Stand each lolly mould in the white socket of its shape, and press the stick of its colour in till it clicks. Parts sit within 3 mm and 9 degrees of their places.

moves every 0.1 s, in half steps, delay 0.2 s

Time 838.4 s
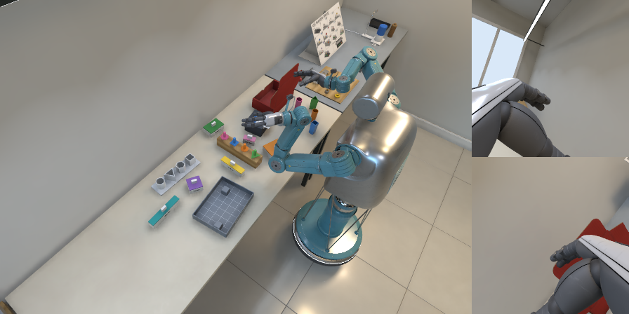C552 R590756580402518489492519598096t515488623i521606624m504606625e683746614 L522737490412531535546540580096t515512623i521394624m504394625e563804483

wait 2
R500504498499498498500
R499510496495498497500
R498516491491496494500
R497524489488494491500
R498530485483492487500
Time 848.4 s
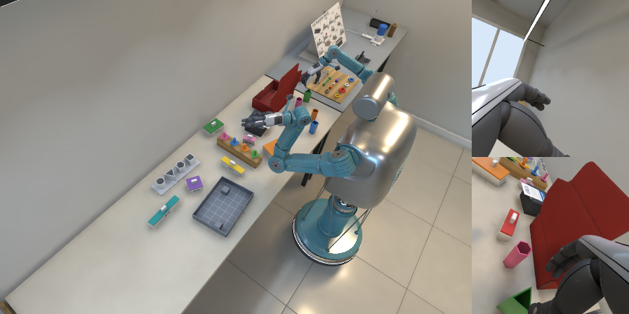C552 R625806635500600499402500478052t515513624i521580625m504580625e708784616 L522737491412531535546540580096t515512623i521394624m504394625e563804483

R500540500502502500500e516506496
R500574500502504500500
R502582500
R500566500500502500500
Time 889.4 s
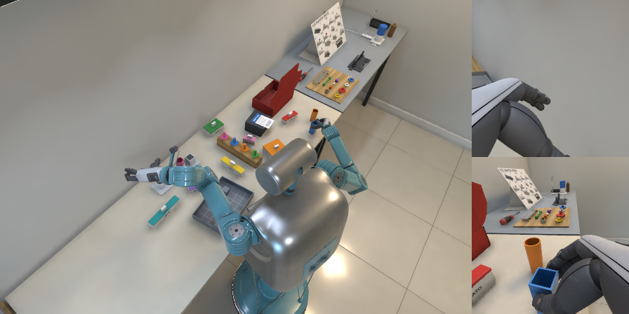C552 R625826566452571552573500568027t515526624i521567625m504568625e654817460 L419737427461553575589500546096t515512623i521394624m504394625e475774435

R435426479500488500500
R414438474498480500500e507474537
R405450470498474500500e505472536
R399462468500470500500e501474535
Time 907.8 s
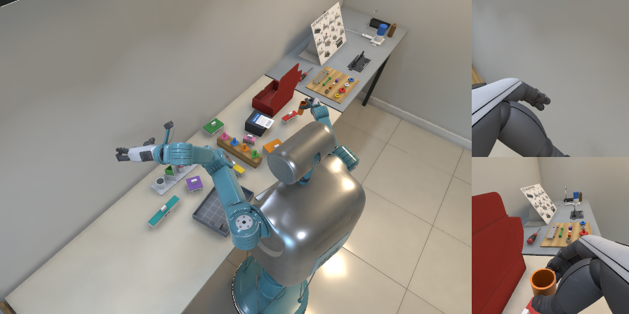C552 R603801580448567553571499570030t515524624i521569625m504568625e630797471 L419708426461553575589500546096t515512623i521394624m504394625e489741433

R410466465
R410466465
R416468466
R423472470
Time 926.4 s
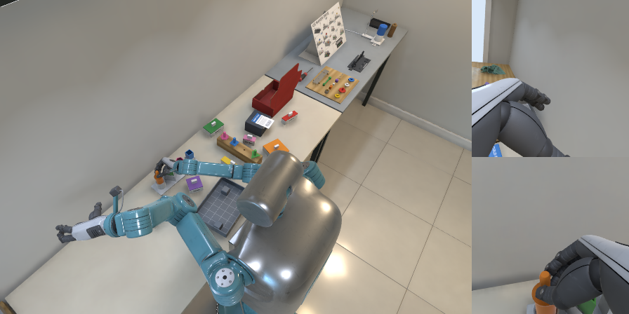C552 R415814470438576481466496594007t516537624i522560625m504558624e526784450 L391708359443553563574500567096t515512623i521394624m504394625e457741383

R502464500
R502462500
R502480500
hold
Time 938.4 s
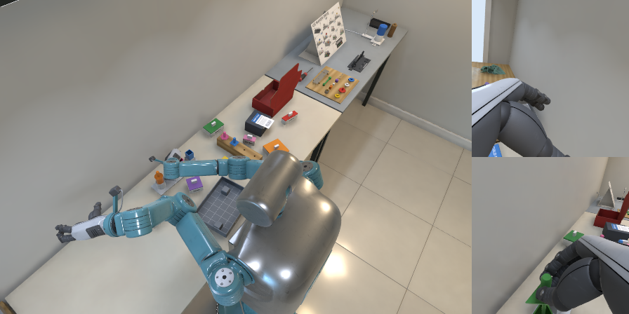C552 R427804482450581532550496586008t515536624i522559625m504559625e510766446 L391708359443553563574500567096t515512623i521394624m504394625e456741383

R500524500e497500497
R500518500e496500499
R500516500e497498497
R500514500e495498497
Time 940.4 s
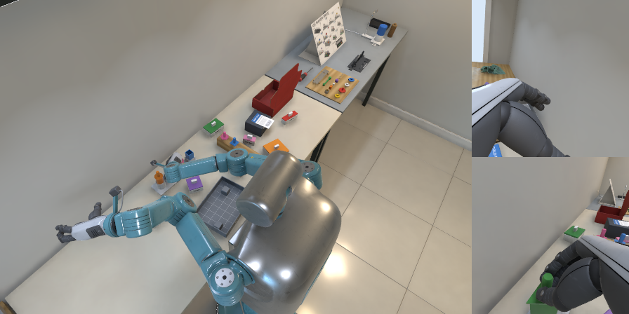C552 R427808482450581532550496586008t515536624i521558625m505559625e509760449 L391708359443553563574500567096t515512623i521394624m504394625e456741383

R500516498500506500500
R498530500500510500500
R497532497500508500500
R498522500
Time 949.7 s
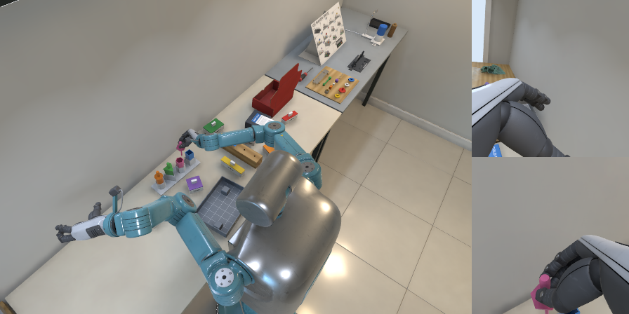C552 R441793498431572495493500600008t515534624i522557625m504557625e548756483 L391708359443553563574500567096t515512623i521394624m504394625e456741383

hold
hold
R498510500503504497500
R496524499503506495500
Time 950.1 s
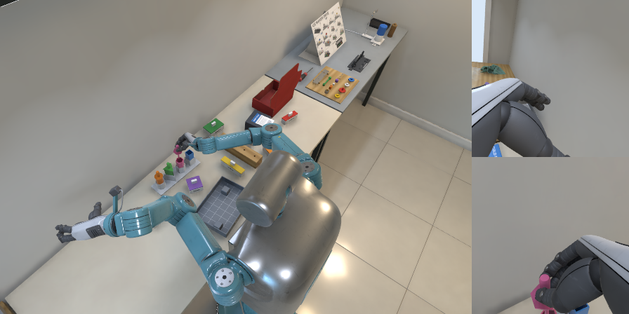C552 R439795496431572494491500600008t515534624i522557625m504557625e546757482 L391708359443553563574500567096t515512623i521394624m504394625e456741383

R498542500501504494500
R500554500500502498500
R500554500
R500548498e496514493
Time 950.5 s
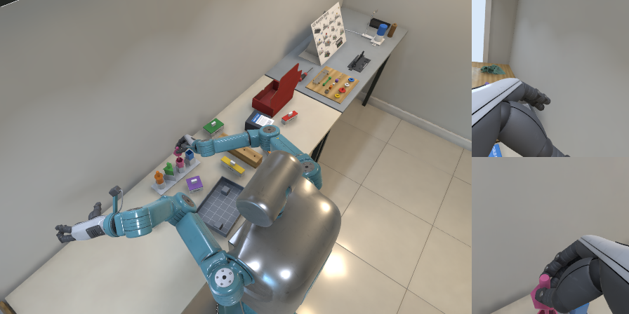C552 R438800496433574497494499600008t515534624i522557625m504557625e544759481 L391708359443553563574500567096t515512623i521394624m504394625e456741383

R500534500e495510495
R500524500
R500520500
R500516500
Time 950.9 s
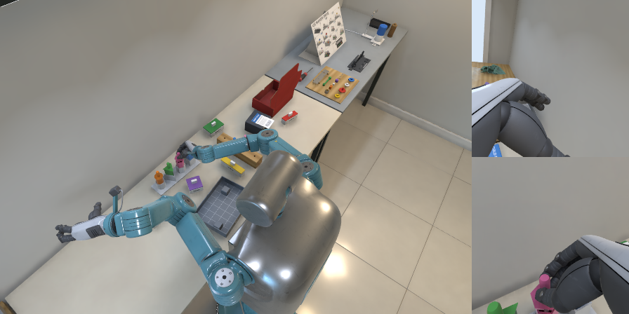C552 R438809496433574497494499600008t515534624i522557625m504557625e543763479 L391708359443553563574500567096t515512623i521394624m504394625e456741383

R500514500
R498514500
R498520500500500498500
R496522499
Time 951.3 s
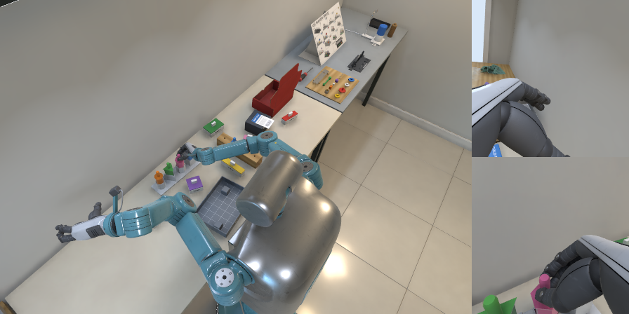C552 R438813496433574497494499600008t516534624i522557625m504557625e543765478 L391708359443553563574500567096t515512623i521394624m504394625e456741383

R498520500
hold
hold
R502506499
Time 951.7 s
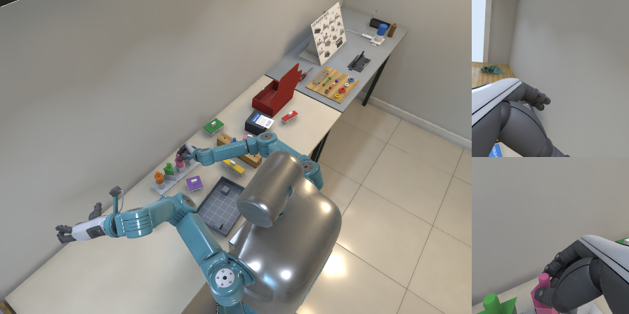C552 R438813496433574498494498600007t517534624i522557625m504557625e542765477 L391708359443553563574500567096t515512623i521394624m504394625e456741383

R504490499
R502472500
R500460500e501476511
R500470500
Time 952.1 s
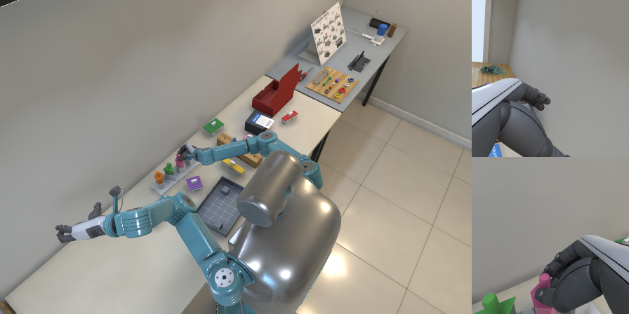C552 R438812496434575497494499600008t516535624i522557625m504557625e543765478 L391708359443553563574500567096t515512623i521394624m504394625e456741383

hold
hold
hold
hold
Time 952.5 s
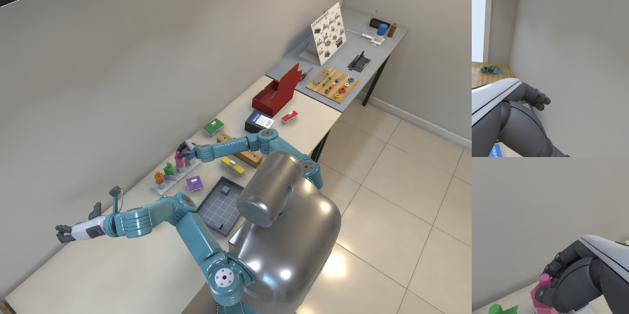C552 R438807496434575497494499600008t516535624i522557625m504557625e543762479 L391708359443553563574500567096t515512623i521394624m504394625e456741383

R502516500500496500500
R502530500500492500500
R502532500500492500500
R500522500
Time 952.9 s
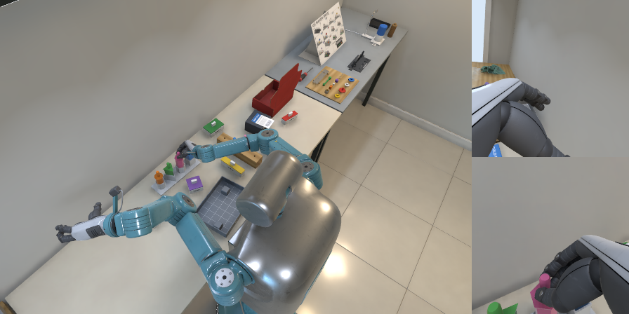C552 R438810496434575496493499600008t516535624i522557625m504557625e544762479 L391708359443553563574500567096t515512623i521394624m504394625e456741383

R500512500
hold
hold
hold
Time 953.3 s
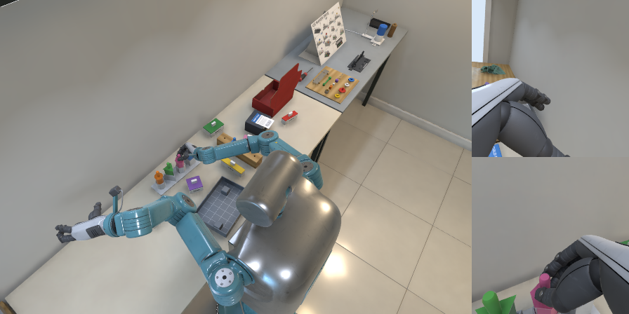C552 R438813496433574494490499599009t516533624i522558626m504557625e544764478 L391708359443553563574500567096t515512623i521394624m504394625e456741383

Rt500506498i499496498m500498499
Rt499500500i500499500m500499500
Rt500499500i500501500m500501500
Rt500499500i500502500m500502500
Rt500498500i500502500m500503500
Rt500497500i500503500m500504500
Rt500492500i500509500m500512500
Rt499492500i500510500m500514500
Rm500514501
Rm500510501
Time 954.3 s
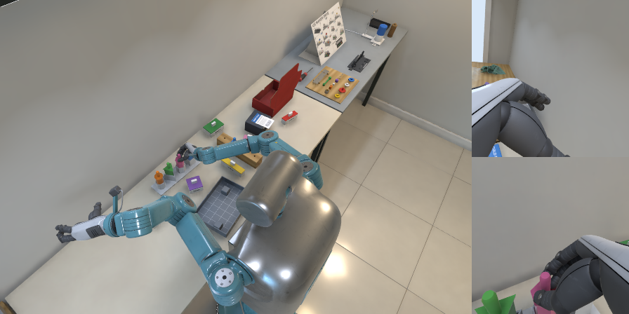C552 R439813496434575494490499599018t516529624i522563626m504562624e544764478 L391708359443553563574500567096t515512623i521394624m504394625e456741383

Ri499501500
hold
R500500500m500497500
Rm500494500
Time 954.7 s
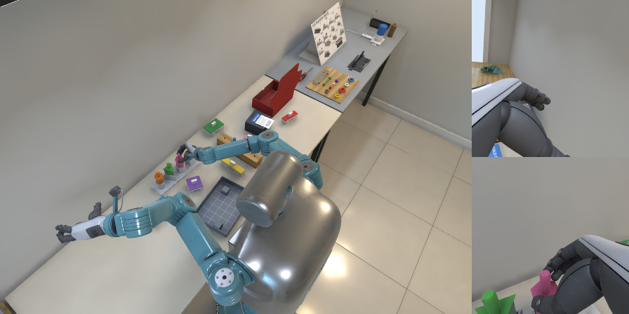C552 R439813496434575494490499599035t515524624i522570626m504576625e544764478 L391708359443553563574500567096t515512623i521394624m504394625e456741383

R506490501
R516476502
R526460503
R534450503
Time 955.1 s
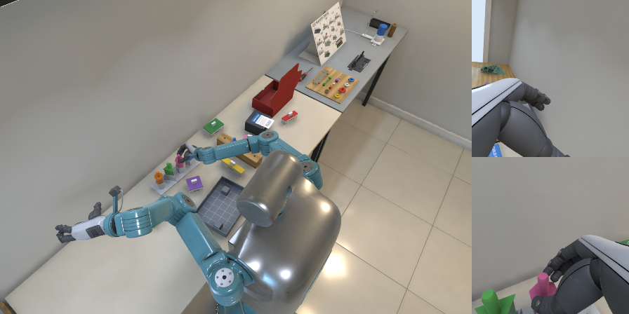C552 R439813496434575494490499599033t515523624i521570626m504572625e545764479 L391708359443553563574500567096t515512623i521394624m504394625e456741383

R536446503e535468523
R534450503
R524464502
R510482501
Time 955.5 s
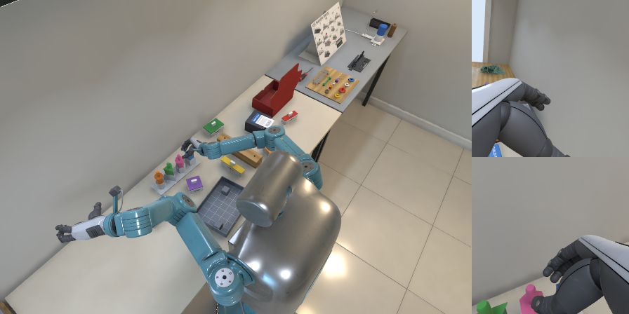C552 R446803496433574494490498599032t515523624i521570626m504571625e552760483 L391708359443553563574500567096t515512623i521394624m504394625e456741383

R502496500
hold
hold
hold
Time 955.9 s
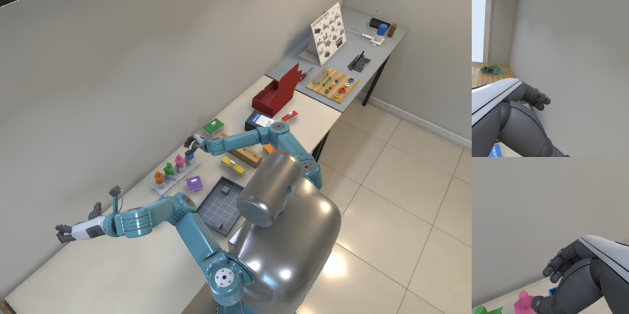C552 R449798497434575494490499599032t515523624i521570626m504571625e555757485 L391708359443553563574500567096t515512623i521394624m504394625e456741383

Re502522492
R498500500e504544484
Re503556480
Re502558476
Re501558473
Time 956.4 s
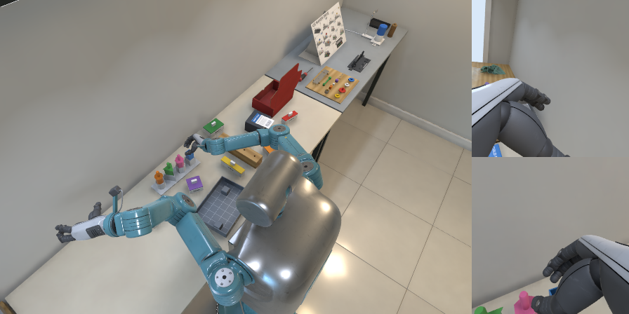C552 R449798497434575494490499599032t515523624i521570626m504571625e556761483 L391708359443553563574500567096t515512623i521394624m504394625e457741383

Re498556468
Re495556464
Re491556461
Re488554458
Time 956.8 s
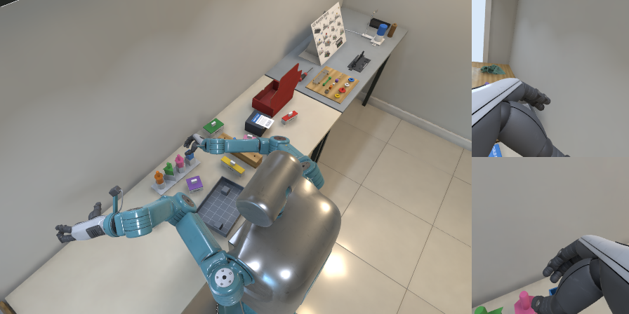C552 R449798497434575494490499599032t515523624i521570626m504571625e556773478 L391708359443553563574500567096t515512623i521394624m504394625e456741383

R500500500e485552453
Re480550448
Re478546447
R500502500e485528463
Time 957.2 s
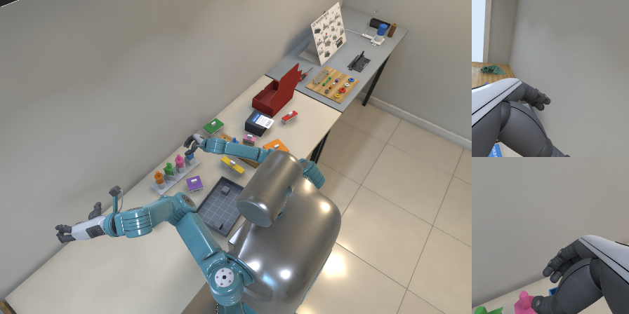C552 R449798497434575494490499599032t515523624i521570626m504571625e553784469 L391708359443553563574500567096t515512623i521394624m504394625e456741383

Re494510484
hold
hold
hold
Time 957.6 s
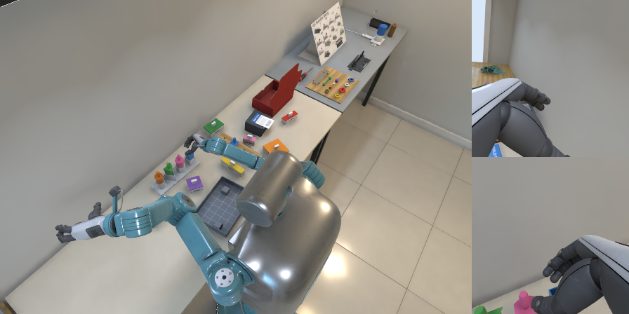C552 R449799497434575494490499599032t515523624i521570626m504571625e550791461 L391708359443553563574500567096t515512623i521394624m504394625e456741383

R536500511500504500500
R574500525500510500500
R595500530500516500500
R595500530500518502500
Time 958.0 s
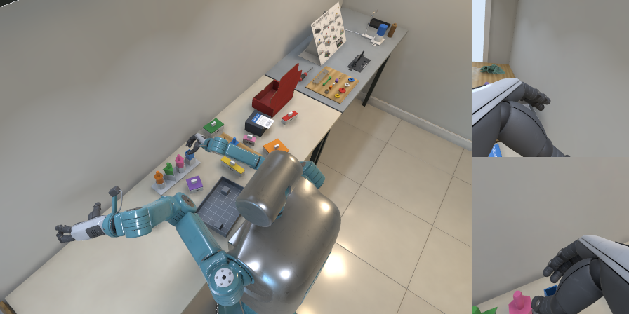C552 R454799498434575496492499600032t515523624i521570626m504571625e552791461 L391708359443553563574500567096t515512623i521394624m504394625e456741383

R595502530500520500500
R595502530498522500500e572502502
R595502530498522500500e572498502
R595502530500520500500
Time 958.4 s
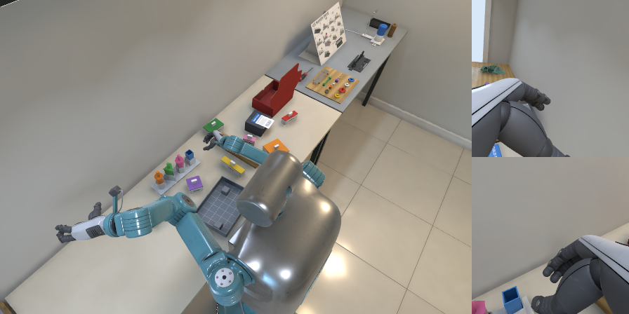C552 R474799505433574505506499600032t515523624i521570626m504571625e568794462 L391708359443553563574500567096t515512623i521394624m504394625e456741383

R595502530500520500500
R595502530500522500500
R595502530498522500500
R595504530498522500500e565486488
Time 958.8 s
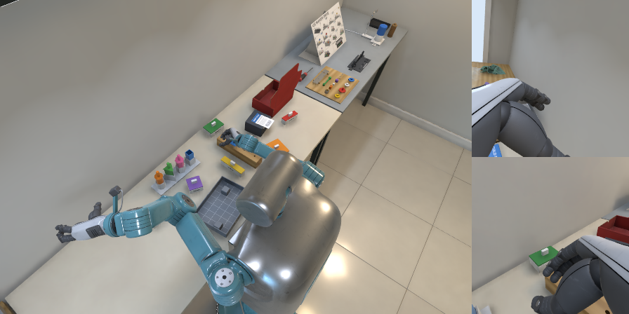C552 R494799512434574514521500598032t515523624i521570626m504571625e583794461 L391708359443553563574500567096t515512623i521394624m504394625e456741383

R593508534500522500500e564486485
R586514536500520498500
R561528536500518498500
R532536535500514500500
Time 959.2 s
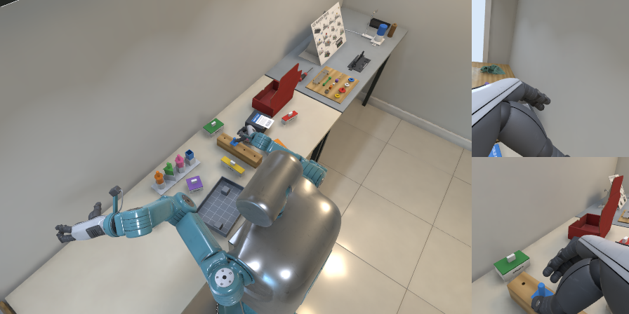C552 R514800520437574524536500593032t515523624i521570626m504571625e597791458 L391708359443553563574500567096t515512623i521394624m504394625e456741383

R513528522
hold
R500502500
hold
